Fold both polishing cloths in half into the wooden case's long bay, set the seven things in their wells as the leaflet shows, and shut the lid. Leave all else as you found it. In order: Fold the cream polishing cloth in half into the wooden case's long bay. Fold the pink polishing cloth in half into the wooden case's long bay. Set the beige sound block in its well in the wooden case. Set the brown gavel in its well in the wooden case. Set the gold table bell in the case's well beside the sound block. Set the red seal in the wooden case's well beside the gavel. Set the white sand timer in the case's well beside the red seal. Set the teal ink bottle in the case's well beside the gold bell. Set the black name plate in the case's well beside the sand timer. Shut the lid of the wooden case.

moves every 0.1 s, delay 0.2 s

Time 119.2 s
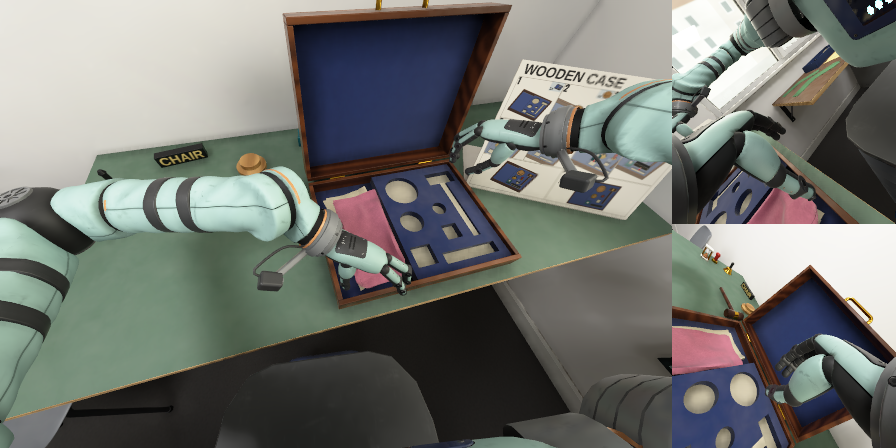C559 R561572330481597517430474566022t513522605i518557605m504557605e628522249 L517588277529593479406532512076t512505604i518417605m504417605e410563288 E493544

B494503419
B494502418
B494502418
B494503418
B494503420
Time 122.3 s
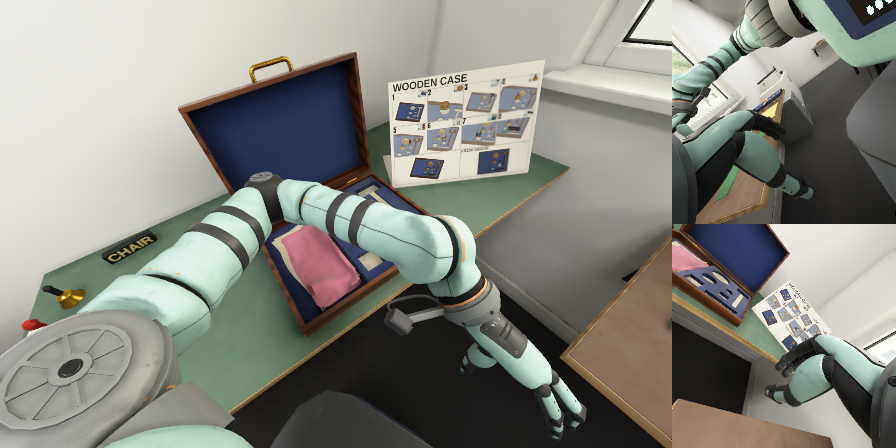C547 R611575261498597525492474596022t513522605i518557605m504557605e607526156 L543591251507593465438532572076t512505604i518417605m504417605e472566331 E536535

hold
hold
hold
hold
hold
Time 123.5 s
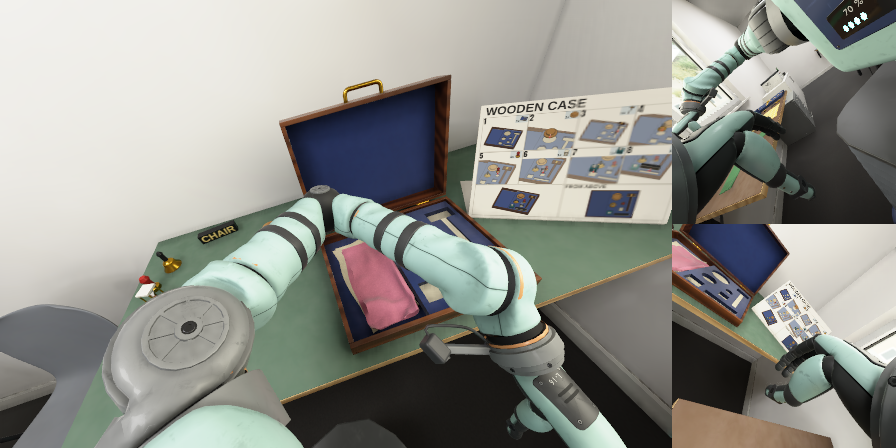C543 R614576241502597525509474596022t513522605i518557605m504557605e592527138 L536592254505592461449536578076t512505604i518417605m504417605e467568341 E546533

L449504547500490499500
L450505546501488500500
L454505541502488500500e421460473
L458504537502489501500e439453469
L466503530502491501500e462445471
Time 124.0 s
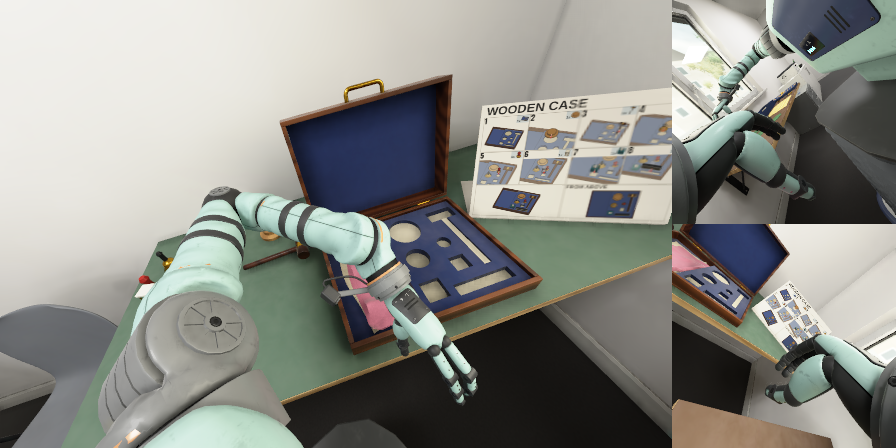C543 R614576241502597525509474596022t513522605i518557605m504557605e593527138 L510594279515591463436538567076t512505604i518417605m504417605e419554335 E546533

L478502520502494501500e483454481
L488502511501497501500e496472490
L491500507501498501500e495487492
L490500507501498500500e491496491
L489499508501497500500e486504490
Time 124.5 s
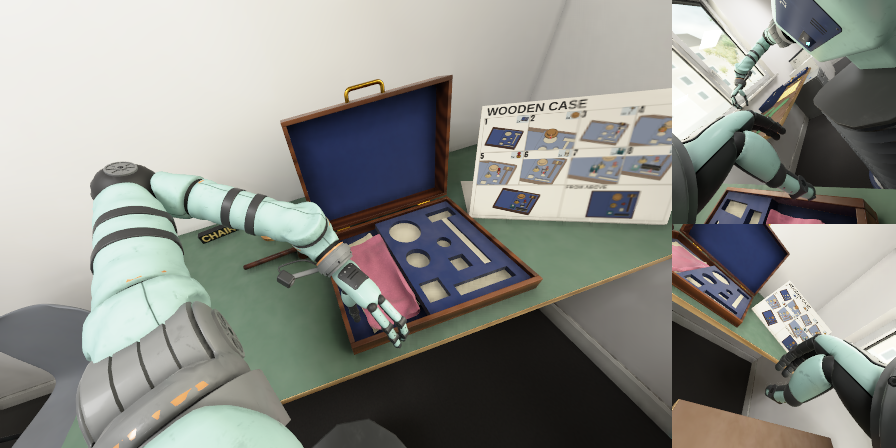C543 R615576241502597525509475596022t513522605i518557605m504557605e593527139 L498596291519593467428536559076t512505604i518417605m504417605e408535325 E546533

L489499507500497500500e485511491
L490499507500497500500
L490500508501497500500
L490500508501497501500
L491500507501497501500
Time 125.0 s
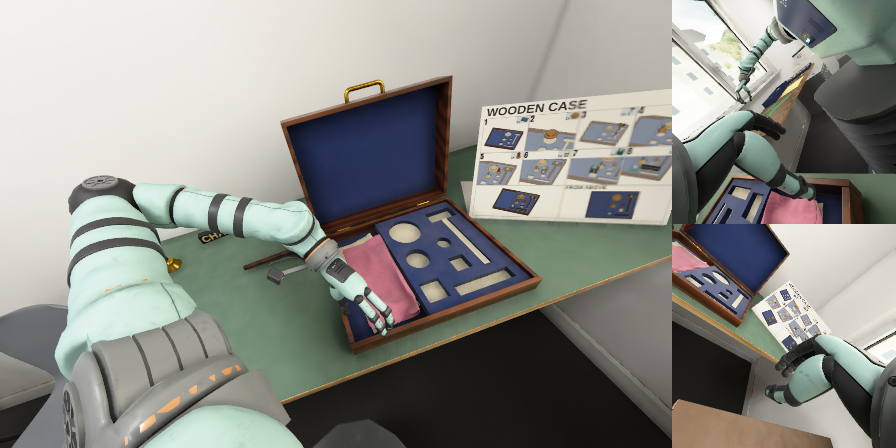C543 R615577241502597525509475596022t513522605i518557605m504557605e593527139 L493597296520593469425535556076t512505604i518417605m504417605e399541320 E546533

L491500507501497500500
L480501519502493501500
L463504536503487502500e468518462
L453505545504483503500e467523454
L452505548505482504500e475528458
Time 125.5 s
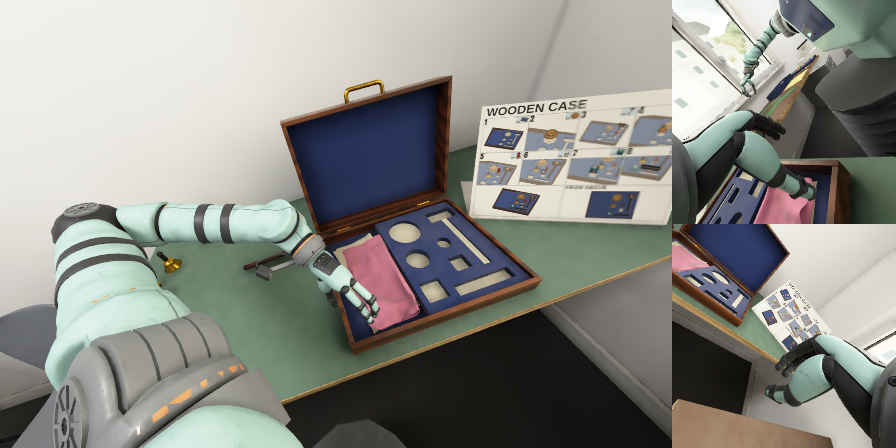C543 R615577241502597525509475596022t513522605i518557605m504557605e593527138 L485598304522594474419533548076t512505604i518417605m504417605e387549308 E546533

L454505550504481504500e484523467
L456505551504480505500e491512478
L457505552504480506500e496511487
L458504552503480506500e499507495
L459503553503480507500
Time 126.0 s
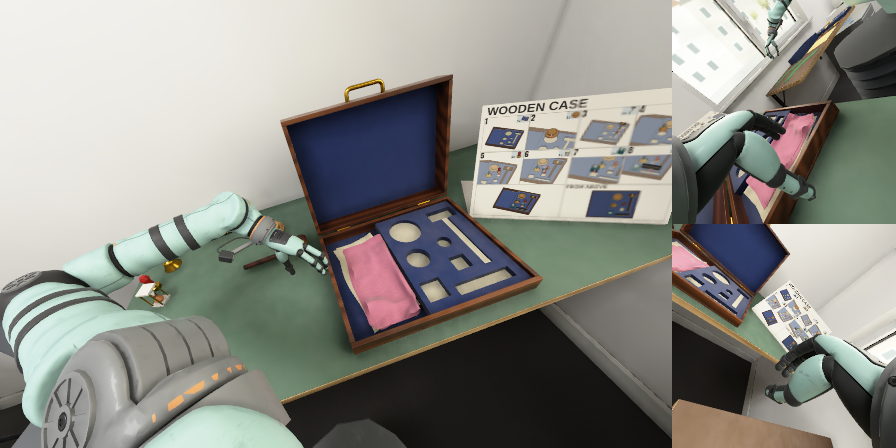C543 R615576241502597525509474596022t513522605i518557605m504557605e593527139 L460602332522597489405524518076t512505604i518417605m504417605e379559291 E546533

L461502554503480507500
L462502555502480507500
L463503556502479507500
L465504557502479508500e511490525
L467504556501480508500e514487528
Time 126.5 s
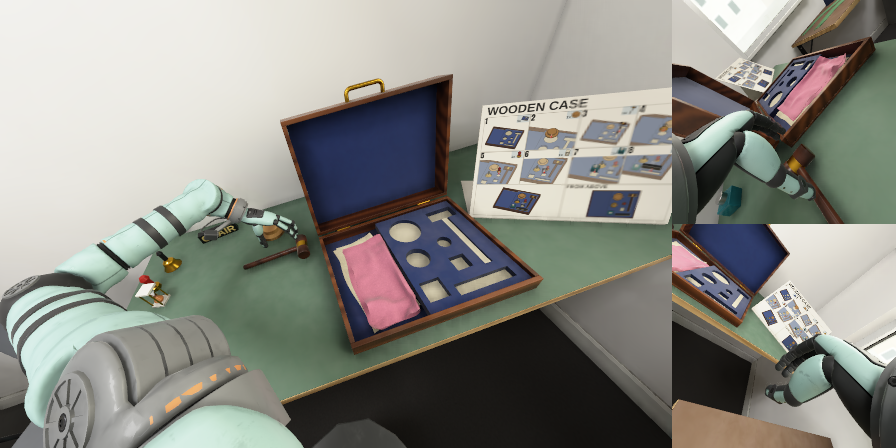C543 R615576241502597525509475596022t513522605i518557605m504557605e593527138 L438604362513599498402512482076t512505604i518417605m504417605e381558296 E546533

L471506549500482507500e516490529
L478508540500485505500
L485508527501490504500
L492507515501494503500
L497504506
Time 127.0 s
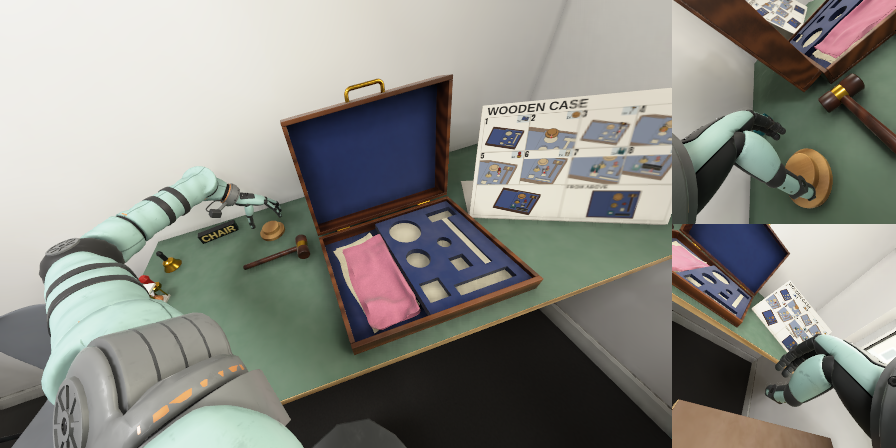C543 R615576241502597525509475596022t513522605i518557605m504557605e593527138 L422609387502600499412501452076t512505604i518417605m504417605e388555308 E546533

hold
hold
L500498499
hold
L501498499
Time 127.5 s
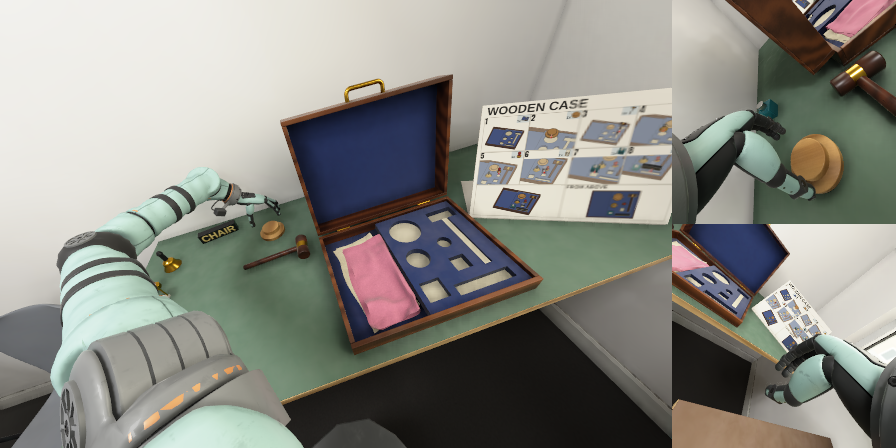C543 R615576241502597525509475596022t513522605i518557605m504557605e593527138 L420611390500600500414500449076t512505604i518417605m504417605e389555310 E546533

L502498499
hold
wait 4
L501505496504500498500
L501512494507500497500
L500516494506500498500
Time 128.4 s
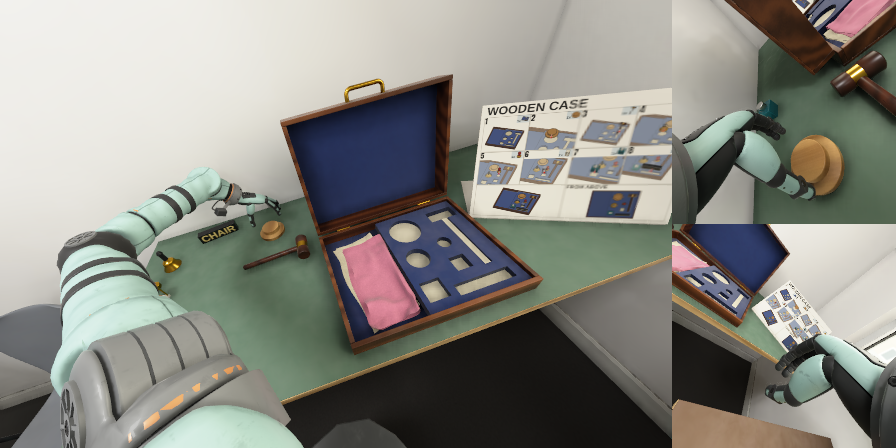C543 R615576241502597525509475596022t513522605i518557605m504557605e593527138 L421611390500600501414501449076t512505604i518417605m504417605e388557308 E546533

L500517496503500499500
L500514498
L500509499
L500504499501500500500
hold
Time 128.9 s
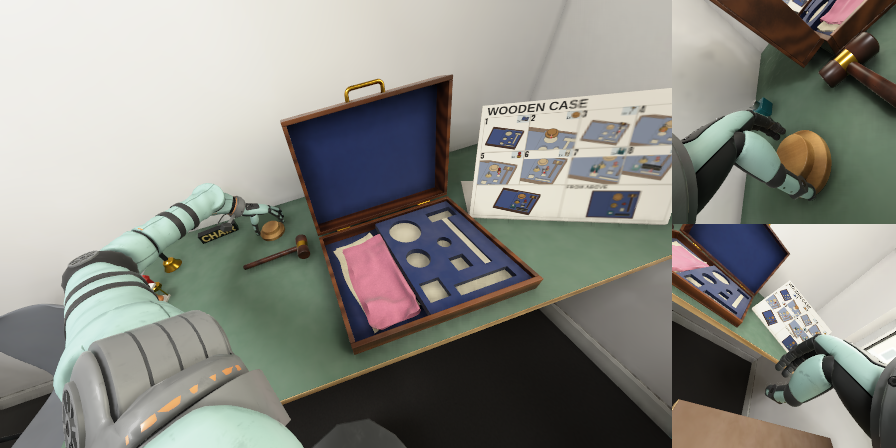C543 R615576241502597525509475596022t513522605i518557605m504557605e593527138 L422620389503600508414507449076t512505604i518417605m504417605e387564306 E546533

hold
hold
Li500503500m500503500
Li500508500m500508500
Li500512500m500512500
Li500511500m500512500
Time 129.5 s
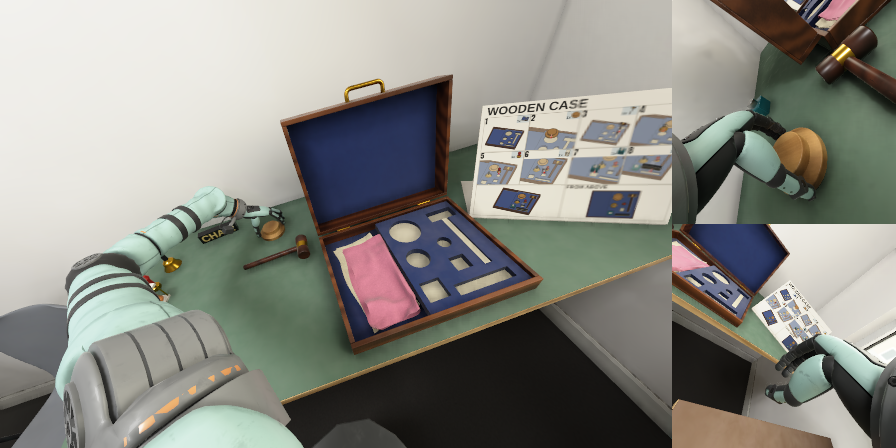C543 R615576241502597525509475596022t513522605i518557605m504557605e593527138 L422621389503600508414507449074t512505604i517419605m504418605e387564305 E546533

Lt500498500i500499500m500501500
Lt501486502i500503500m500499500
Lt501475501i500510499m500503499
Lt502468498i500518498m500509498
Lt502473498m500508499
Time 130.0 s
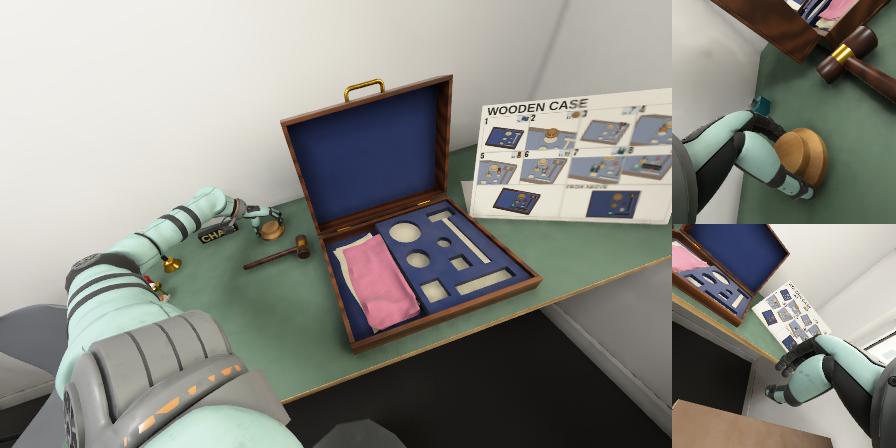C543 R615576241502597525509475596022t513522605i518557605m504557605e593527138 L422621389503600508414507449061t512501605i518428605m504427605e387564306 E546533

Lt502475497i499517498m500509499
Lt502475496i499518497m500510499
hold
hold
L499492499
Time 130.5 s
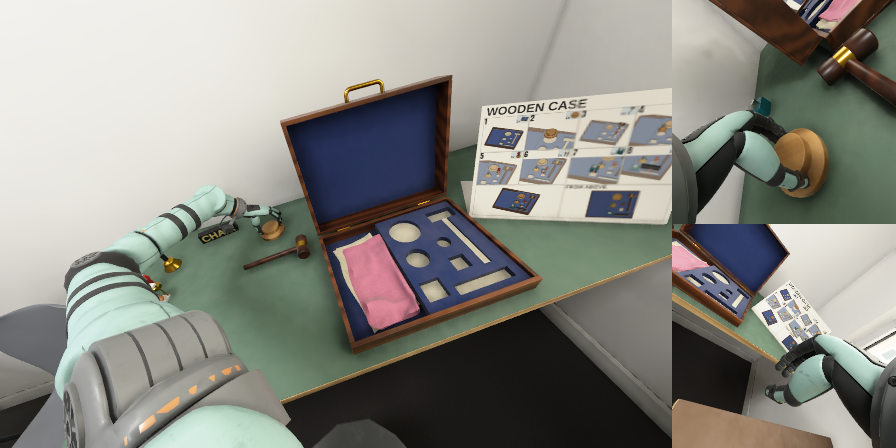C543 R615576241502597525509475596022t513522605i518557605m504557605e593527139 L422620389502600508414506449051t512494605i518431605m503430605e387563306 E546533

L499483498
L503477491502501498500e492486491
Re500499501 L510476480504503498500e488487482
L520478464507505497500
L529480452509506496500
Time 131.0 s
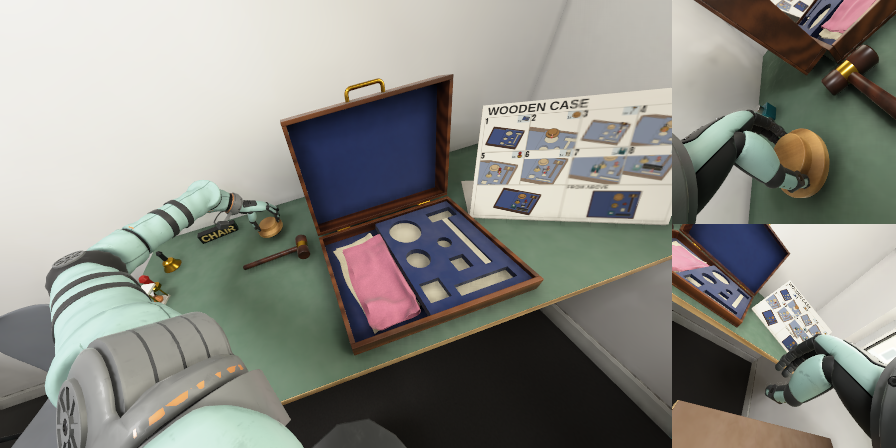C543 R615576241502597525509475596022t513522605i518557605m504557605e593527138 L424612385504599511413509451050t512494605i518431605m503430605e384558301 E546533

L536483447511507495500
L541486448511507494500
L548488454511505492500e493503473
L553490461510503492500e497508484
L553493472509502492500e502519497
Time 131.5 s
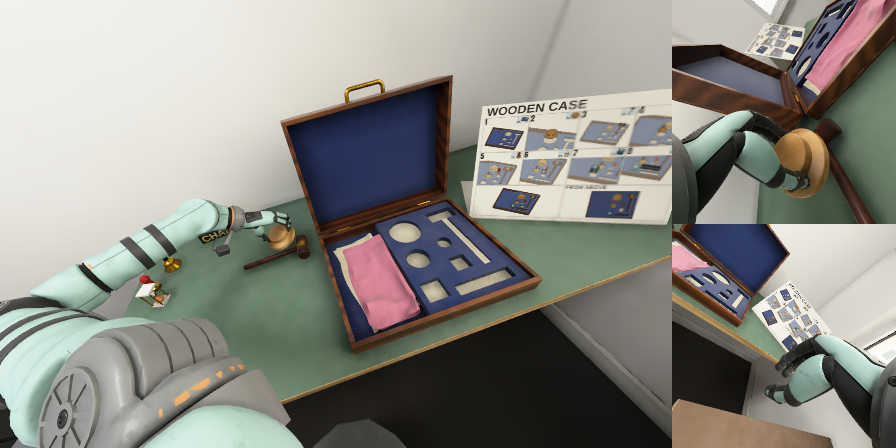C543 R615576241502597525509475596022t513522605i518557605m504557605e594527139 L444604360515594530410526464050t512494605i518431605m503431605e376559281 E546533

Re501501501 L554494482507501493500e507525512
L558494491505500494500e516537527
L563494498504499494500
L566495505
L567495510498501499500
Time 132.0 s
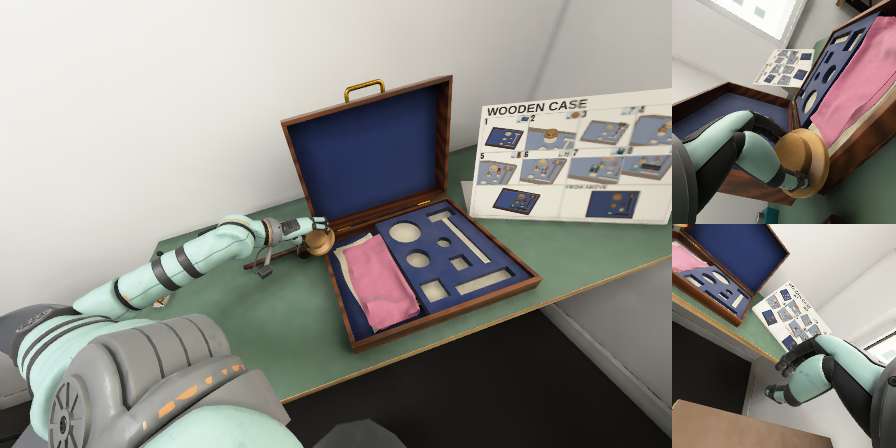C543 R615576241502597525509475596022t513522605i518557605m504557605e593527139 L476601352526587541414540468050t512494605i518431605m503431605e382576289 E546533

L567496514494503503500e551506571
L566499517490505507500e557490572
L564502520486507510500e563480567
L559504521484508513500e569482556
L548508518485507513500
